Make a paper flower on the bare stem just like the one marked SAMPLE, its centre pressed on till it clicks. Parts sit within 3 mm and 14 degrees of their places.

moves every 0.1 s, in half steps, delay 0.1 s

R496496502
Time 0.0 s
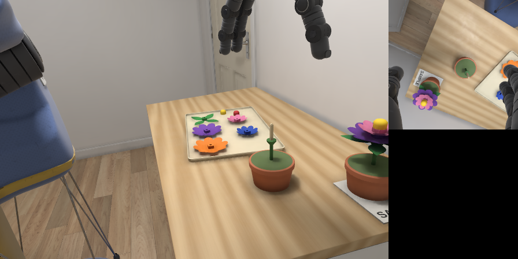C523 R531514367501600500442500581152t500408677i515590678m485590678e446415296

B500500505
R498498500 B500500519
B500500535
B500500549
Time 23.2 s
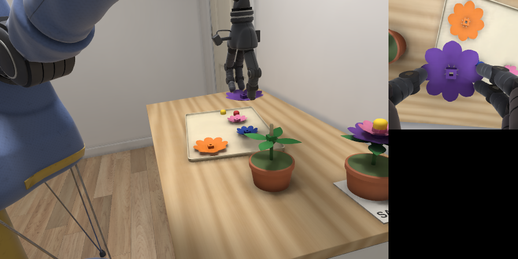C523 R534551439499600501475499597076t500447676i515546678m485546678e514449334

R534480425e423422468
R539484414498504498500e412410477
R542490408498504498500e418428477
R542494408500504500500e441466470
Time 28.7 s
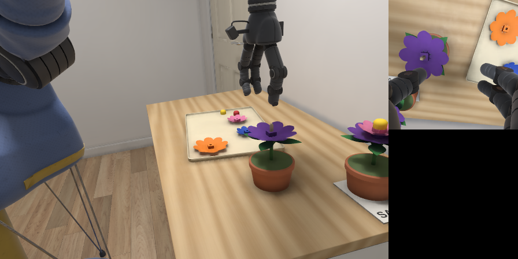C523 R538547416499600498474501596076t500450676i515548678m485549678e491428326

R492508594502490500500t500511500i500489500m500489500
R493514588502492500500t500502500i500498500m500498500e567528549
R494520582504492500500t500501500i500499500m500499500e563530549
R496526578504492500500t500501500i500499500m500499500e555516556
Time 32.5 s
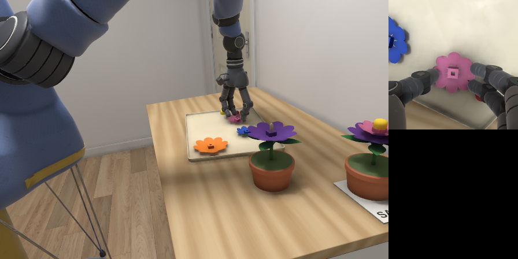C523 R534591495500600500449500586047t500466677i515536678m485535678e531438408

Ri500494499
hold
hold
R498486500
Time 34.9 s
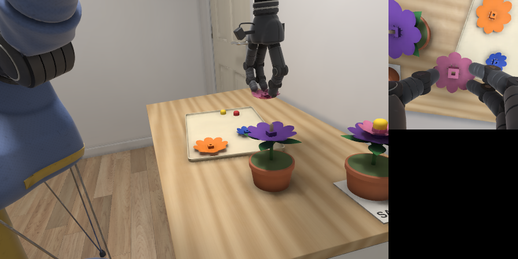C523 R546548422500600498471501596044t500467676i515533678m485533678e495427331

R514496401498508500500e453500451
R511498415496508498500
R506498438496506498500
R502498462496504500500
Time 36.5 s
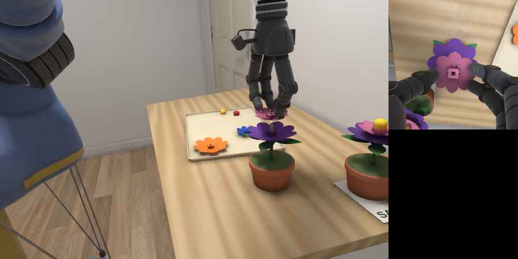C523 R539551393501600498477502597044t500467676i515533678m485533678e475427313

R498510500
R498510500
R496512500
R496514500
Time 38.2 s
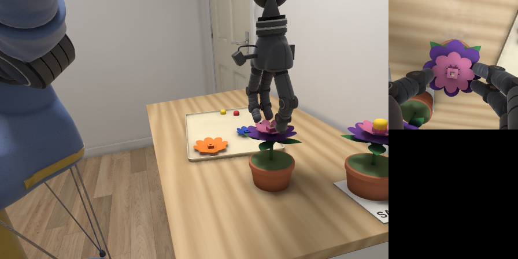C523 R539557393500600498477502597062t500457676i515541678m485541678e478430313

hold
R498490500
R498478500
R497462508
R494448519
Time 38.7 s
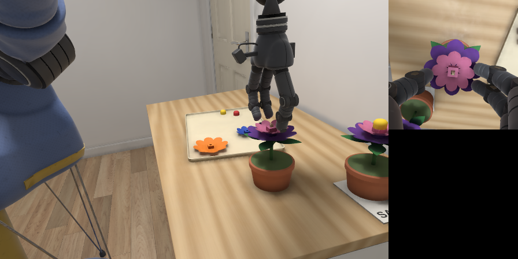C523 R539554393500600498477502597062t500457676i515541678m485541678e477428313

R492454535500492500500t500508500i500492500m500492500
R493472550500480500500t500512500i500488500m500488500
R491488567500470502500t500512500m500488500
R489496585500466502500t500512500i500489500m500488500e554498546
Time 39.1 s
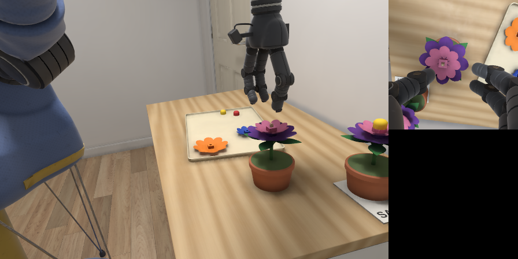C523 R538547402501600497467503595046t500465676i515534678m485534678e481425319

R488498599502464500500t500502500i500498500m500498500e559498552
R486496599502464500500t500502500i500498500m500498500e559498554
R483498601502464500500t500501500m500499500e560498561
R485502603502464500500t500505499i500497499m500496499e557498568
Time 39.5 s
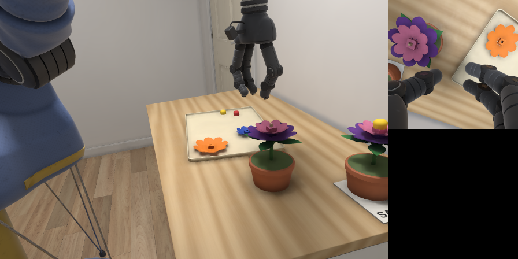C523 R535546423501600497443503582035t500471676i515528678m485528678e493423333

R487506601504466500500t500500501i500500501m500499500e553498570
R488512597504468500500t500502500i500497500m500498500
R487516591504468500500t500499500i500501500m500501500
R487520589502466500500t500504499i500498499m500498500
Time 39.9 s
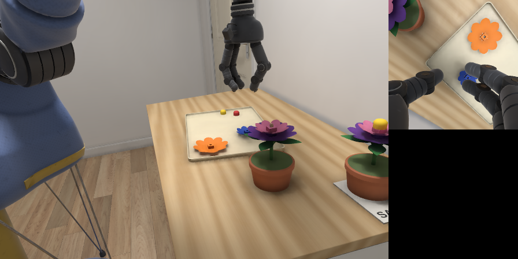C523 R533549445501600498424502565031t500473677i515527678m485526678e504420352

R487526587502464500500t500501500i500498500m500499500
R487534589504464502500t500502500i500498500
R489538589504466500500t500504499i500496499m500497499
R489540591504466500500t500499500i500499500m500500501
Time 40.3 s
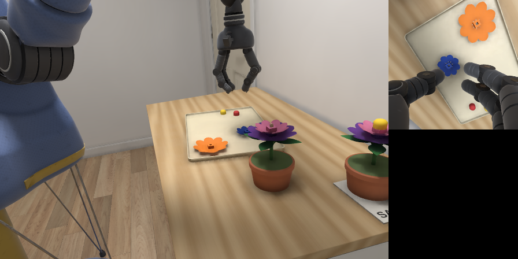C523 R530556465500600498409501542027t500475676i515525678m485525678e512419374

R486542593504466500500
R488542595504466500500i500501501m500501501
R488542593504464500500
R488542595504464500500
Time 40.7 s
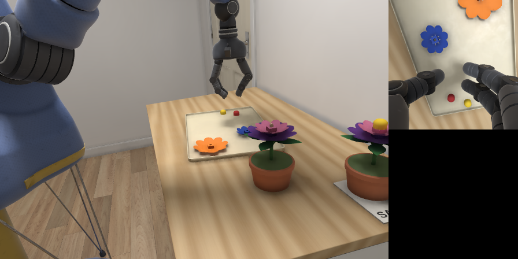C523 R527566486500600498401501517028t500474676i515524678m485525679e518419398

R486542593504466500500e524526597
R489540591504466500500e534546584
R491540588504468500500e547570567
R491538584504470498500e555586554
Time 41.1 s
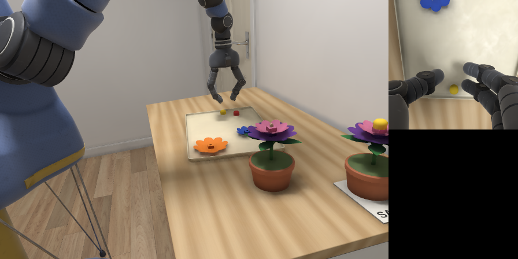C523 R525576506500600499400500491028t500474676i515525678m485525679e524427419

R491532571502474498500e552588542
R491522549502482500500e537566530
R493510527502490500500e518536518
R495500512e505512507
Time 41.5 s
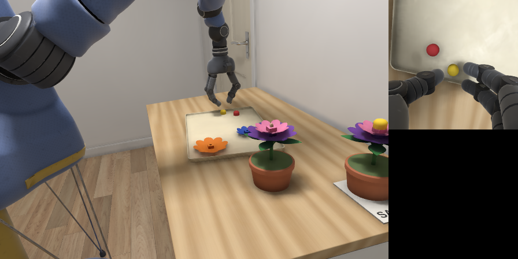C523 R523583519500600499403499474028t500474676i515525678m485525679e531440427

hold
hold
R500498500
hold
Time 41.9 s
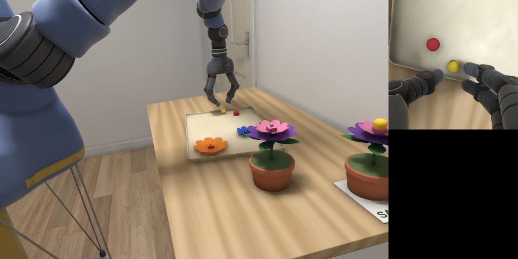C523 R523583520500600500404500474028t500474676i515525678m485525679e531440427

R498498500
R498506500
R498516498
R500528498
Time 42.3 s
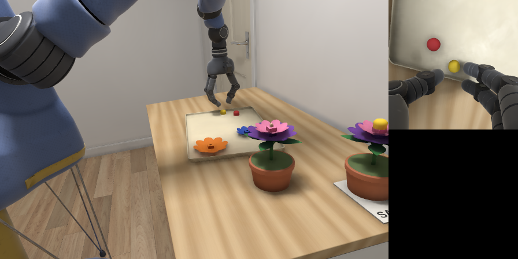C523 R523584521500600500404500474028t500474676i515525678m485525679e531441427

R500534498
R498530498
R496520498
R496510498
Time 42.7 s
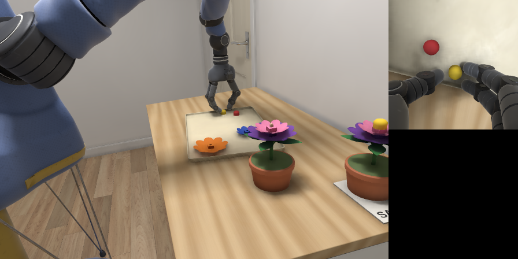C523 R524592520500600500404500474028t500474676i515525678m485525679e533444430

hold
R498498500
Rt500504500i500495500m500494499
hold
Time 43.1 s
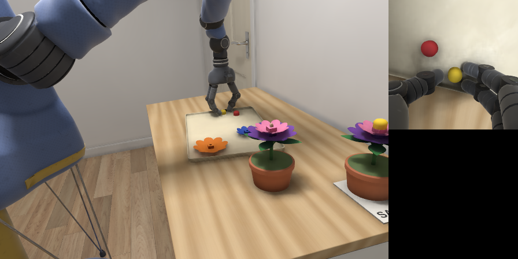C523 R523593520500600500404500474027t500474676i515524678m485524678e533445430

Ri500495500m500494500
Rt500504500i500495500m500495500
Rt500504500i500495500m500496500
Ri500495500m500495500
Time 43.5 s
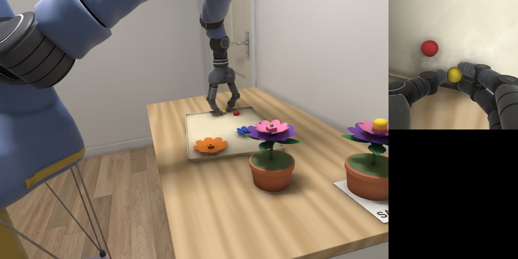C523 R523593520500600500404500474016t500479676i515518678m485517678e533445430

Rt500499500i500498500m500495500
Rt500503499i500497499m500497499
Rt500508497i500495497m500495497
Rt500510496i500494497
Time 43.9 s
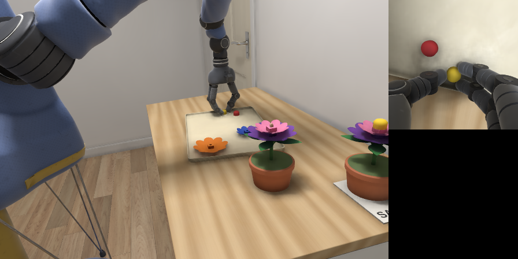C523 R523593520500600500404500474014t500479676i515516678m485515678e533445430

Rt500508497i500495498m500496498
Rt500508498m500495499
Rm500494498
hold
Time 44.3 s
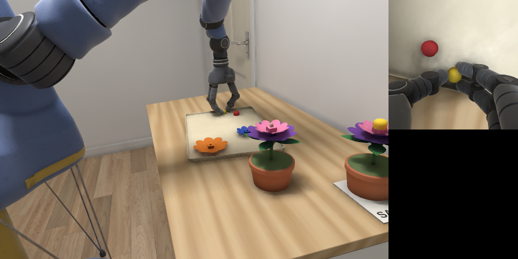C523 R523593520500600500404500474012t500481676i515516678m485516678e533445430

hold
R498484500t500508497i500494498m500493498
R498470500
R497456494
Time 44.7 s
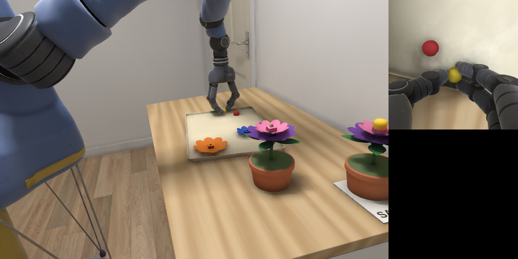C523 R524590520500600500404500474012t500481676i515516678m485516678e532443429

R499450486
R503450468500506500500
R505456448500512500500e505494432
R508456426500516500500e507500410
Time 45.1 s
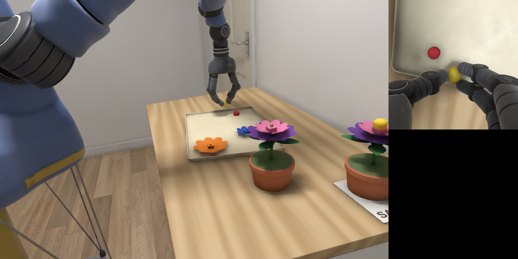C523 R525580513500600500402500478012t500481676i515516678m485515678e532439418

R511454413498520500500t500509496m500493497e503500398
R511452409498520500500t500511496i500493498m500492497
R510452407498520500500i500492498
R510450407498520500500t500511496m500491497
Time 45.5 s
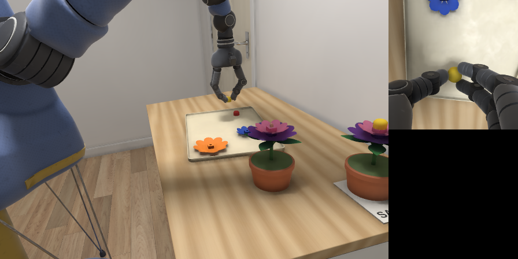C523 R528570493500600501400500493012t500481676i515516678m485515678e531439393

R511452409498520500500
R511454409496520500500
R511454409496520500500e488530398
R511454409496520500500
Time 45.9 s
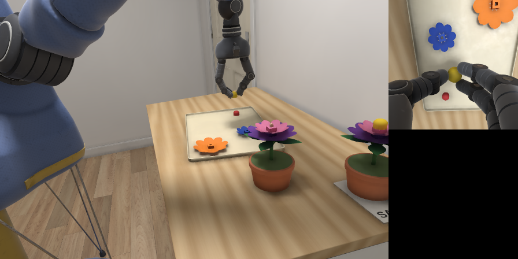C523 R531560473500600501400500508012t500481676i515516678m485515678e528444368

R511458409496520500500
R508468424496518500500
R506478442496514500500
R505482450496512500500e497542453
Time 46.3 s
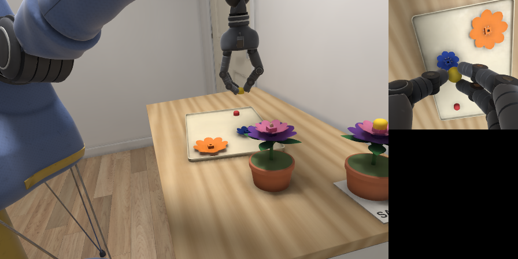C523 R533554456500600501402500521012t500481676i515516678m485515678e525453349

R505482452498512500500e489532455
R507486448498512500500e476506455
R506486446496512500500e470490457
R504486446496510500500e468488456
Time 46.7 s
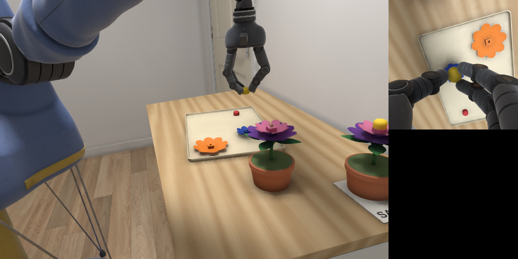C523 R535551445500600501404500529012t500481676i515516678m485515678e521456338

R506488446498510500500e464488456
R506492444498512500500e456476455
R506494442498512500500e450466459
R506494442498512500500e446458462
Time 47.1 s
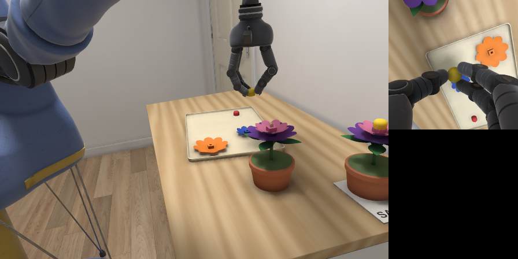C523 R537550433500600500407499537012t500481676i515516678m485515678e511451329

R507496430498514498500e428436462
R511498413498518498500e407414464
R512496405500520500500e405424464
R510496408500520500500e424462460
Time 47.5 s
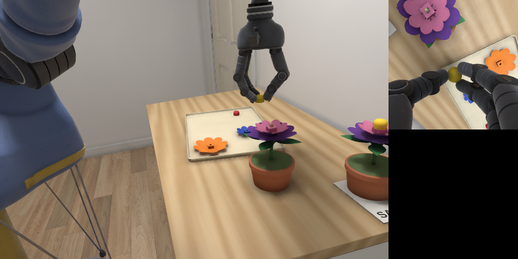C523 R540550415500600500413500549012t500481676i515516678m485515678e493435321

R510498427500516498500
R507498450500510498500
R503496474498506500500
R499496492
